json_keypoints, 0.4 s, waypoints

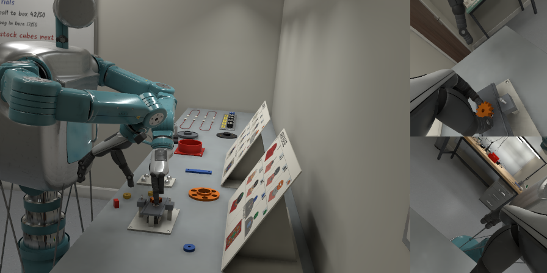R 330 -298 145, 0 0 -100, -100 -1 0, 96, tips 15 -19 119, 21 113 120, 4 113 122. L 441 -192 72, -1 1 -100, -26 97 1, 15, tips 15 -26 124, 15 -67 125, 6 -45 63. Base. Camera 671 -1260 533, -9 97 -24, 99 11 7
{"right": {"points": [330.5, -297.8, 264.8, 388.2, -297.8, 144.7, 272.2, -298.6, 144.9], "thumb": [15.3, -19.2, 118.9], "index": [21.2, 113.0, 120.1], "middle": [4.3, 113.3, 121.7]}, "left": {"points": [441.9, -192.5, 191.9, 436.7, -174.8, 72.0, 445.6, -208.4, 71.7], "thumb": [15.3, -26.0, 124.3], "index": [14.7, -66.9, 125.4], "middle": [6.1, -44.7, 63.5]}, "base": [0.0, 0.0, 0.000]}

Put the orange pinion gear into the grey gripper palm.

{"right": {"points": [330.2, -297.9, 264.7, 388.0, -297.9, 144.6, 272.0, -298.7, 144.8], "thumb": [15.4, -19.7, 119.3], "index": [21.2, 113.4, 119.5], "middle": [4.4, 113.3, 121.6]}, "left": {"points": [442.4, -192.8, 184.6, 439.1, -182.0, 64.7, 444.4, -201.9, 64.6], "thumb": [16.2, -38.8, 121.3], "index": [16.8, -55.2, 122.0], "middle": [6.1, -44.8, 63.4]}, "base": [0.0, 0.1, 0.000]}
